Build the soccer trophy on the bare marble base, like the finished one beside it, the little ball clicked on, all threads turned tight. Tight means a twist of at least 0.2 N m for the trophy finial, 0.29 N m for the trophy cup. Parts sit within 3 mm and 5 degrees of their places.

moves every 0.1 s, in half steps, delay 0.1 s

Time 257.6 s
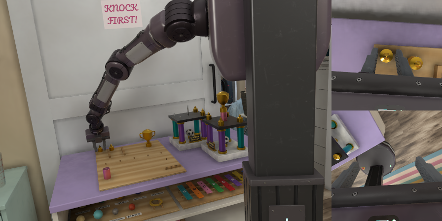C512 R623532526500600500599500487110e681448482 L404609572489591541596500526034e457502496

L501496498500500500479
hold
hold
L503496495
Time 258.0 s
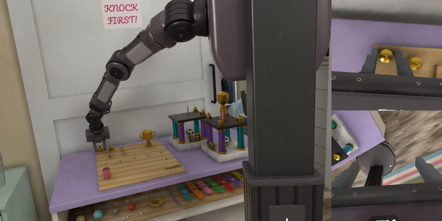C512 R623532526500600500599500487110e681448482 L404609572489591541596500526025e457503496

hold
hold
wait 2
L505466496500496500500
L512440497500492500500
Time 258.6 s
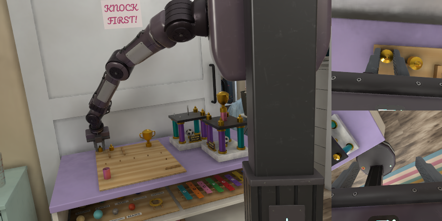C512 R623532526500600500599500487110e681448482 L404609572489591540596500527024e454499495

L537436492500486500500
L568446490500480500500
L584452489500476500500
L595460490500472500500
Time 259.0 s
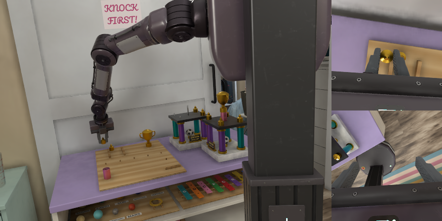C512 R622532525500600500599500487110e681448482 L414596571483591539592500539024e445485485

L597466490500470500500
L596468488499468498500
L594468489499466498500
L592468489500464500500
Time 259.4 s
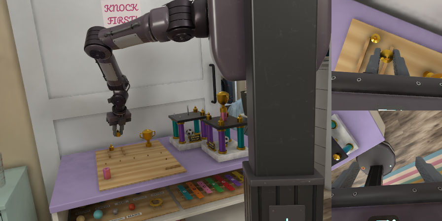C512 R623532526500600500599500487110e681448482 L435588568475591534580500560024e443482483

L590468490500464500500
L590468488500464500500
L590470488498466501500
L590472488498466499500
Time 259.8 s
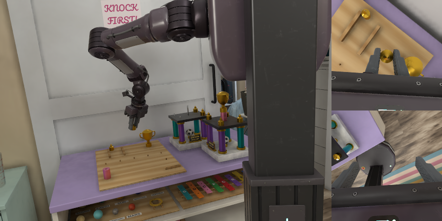C512 R623532526500600500599500487110e681448483 L455582566466590526561500579024e447483491

L592470487499464498500e545506566
L594468487500464500500e553500572
L596468486498464501500e563490578
L600470485498464499500e575458585
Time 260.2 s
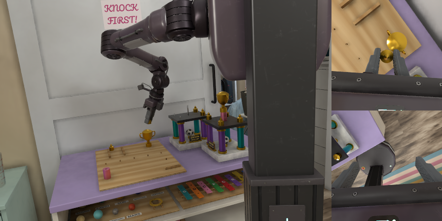C512 R622532526500600500599500487110e680447483 L475575564461591517538499593024e458483505

Re499502502 L600468487500466500500e587434584
Re501500502 L596464488500468500500e594430571
L593464485498472501500e597436558
L587470486500476500500e591454545
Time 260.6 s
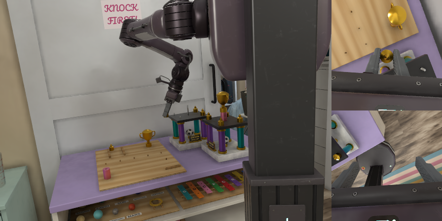C512 R623532526500600500599500487110e681448482 L497568562459591506514500599024e477468520

L564490491500482500500e573470530
L533512493499490498500e551488519
L513516496e525500510
hold
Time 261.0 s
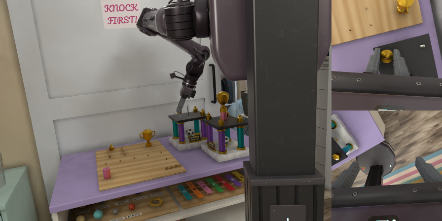C512 R623532525500600500599500487110e681447482 L509567560458591501503500600024e488464525

hold
hold
hold
hold
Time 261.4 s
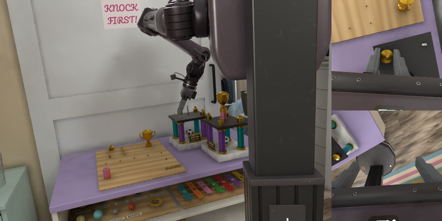C512 R623532525500600500599500487110e681447483 L509568560458591502503500600024e487464525

hold
L498500499
hold
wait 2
L497504497
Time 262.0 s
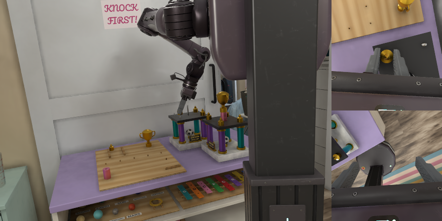C512 R623532526500600500599500487110e681447483 L509568560458591502503500600024e487464525

L497508497
L497510497501500502500
L499510498
L499512498500500500500
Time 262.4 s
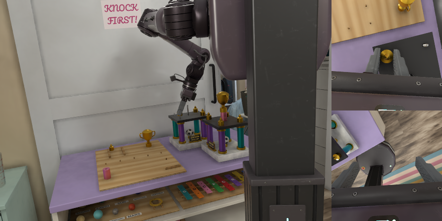C512 R623532526500600500599500487110e681447483 L508570560458591502503500600024e488465525

L499514498
L499512498
L499506498
L498502499
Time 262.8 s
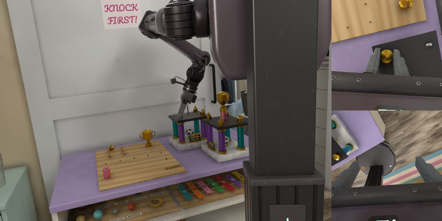C512 R623532526500600500599500487110e681447483 L509572560458591501503500600024e488467525

hold
hold
L498504499500500500510
L498504499500500500509
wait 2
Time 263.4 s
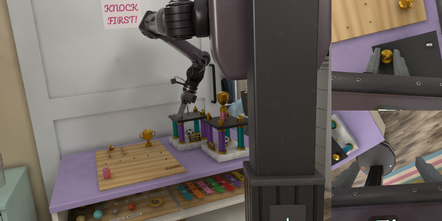C512 R623532525500600500599500487110e681447483 L509572560458591501503500600024e488467525

hold
hold
hold
L501496496
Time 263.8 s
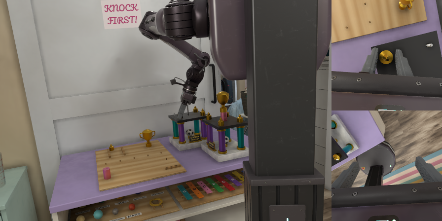C512 R623532526500600500599500488110e681447483 L508573560458591501503500600033e488467525

hold
hold
hold
L499500498501500487500
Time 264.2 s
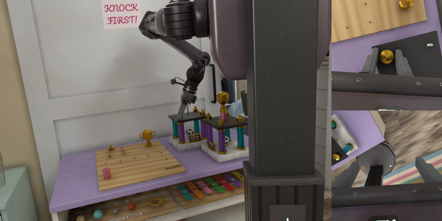C512 R623532526500600500599500487110e681447483 L508573560458591501503500600033e488467525

L501500498500500477500
L501498498499500473500
L501498498498500471500
L501500498498500471500
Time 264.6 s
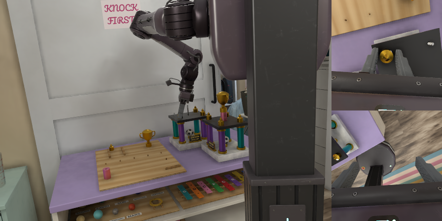C512 R623532525500600500599500487110e681447482 L509573560476597501503500600033e477466520

L504500499500500471500
L506498498500500471500
L503498497499494473500
L501498496500462484500e482506486
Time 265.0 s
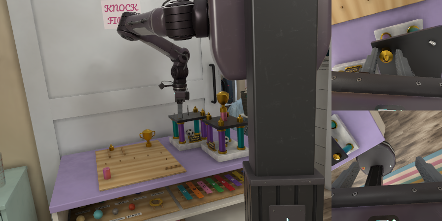C512 R623532526500600500599500487110e681447483 L510573560498600500501500600033e466468513

L501498496501426496500
L501500498500412500500
L502500499500410500500
L499498498500410500500e500512500
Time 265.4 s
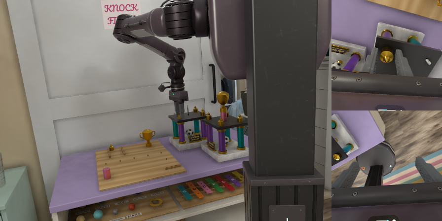C512 R623532526500600500599500487110e681447483 L510573560500600500443500582033e464471512

L499498496500410500500
L501498498501410502500
L501498498500410500500
L501498498500410500500e502508499
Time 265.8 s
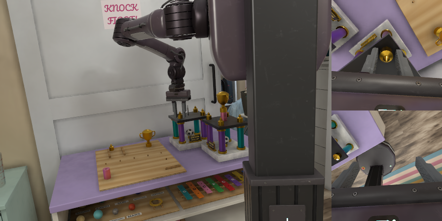C512 R623532526500600500599500487110e681448482 L510573560500600500403500526033e463474511

L499498498500410500480
L501498498500410500500
L499500496500416500500
L499498498500448500500
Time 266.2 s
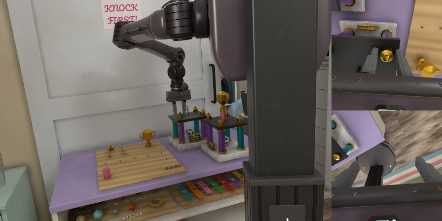C512 R623532526500600500599500487110e681448482 L510573560500600500408500460025e462476510

L499498498
hold
hold
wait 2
L499498498500542500500e508490508
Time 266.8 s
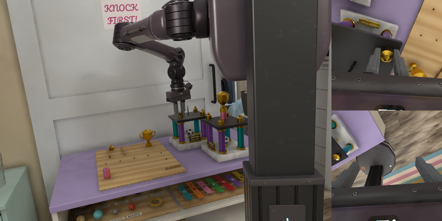C512 R623532526500600500599500487110e681448482 L510573560500600499412500453023e462477510

L499500498500586500500
L499500498502600499500
L499500498502602499500e505486505
L499500498500602500500
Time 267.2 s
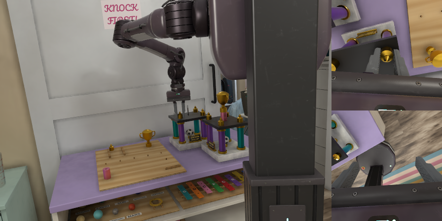C512 R623532525500600500599500487110e681447483 L510573560500600500403500523023e463473511

L499500498500602500500
L499500498500602500500
L499500498500602500500e510482508
L499500498500602500500
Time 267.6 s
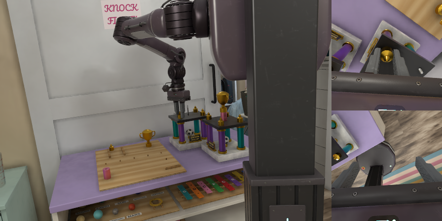C512 R623532525500600500599500487110e681448482 L510573560500600500447500585023e464470512

L499500498500602500500
L499500498500602500500e510484508
L499500498500602500500
L499500498500602500500e505498505
